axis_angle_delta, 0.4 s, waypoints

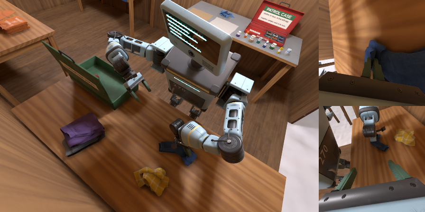R 326 -180 248, -1 77 -64, 100 -1 -3, 91. L 375 220 35, 16 68 -72, -18 -70 -69, 7. Base. Camera 785 160 941, -53 -26 -81, -57 81 11

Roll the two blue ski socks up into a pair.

right position: -0.1 0.1 0.0; rotation: -0.86 0.50 0.07 0.2
left position: 0.3 0.7 0.8; rotation: -0.98 0.20 0.00 7.5; gripper: 3.1
base: 0.0 0.0 0.0
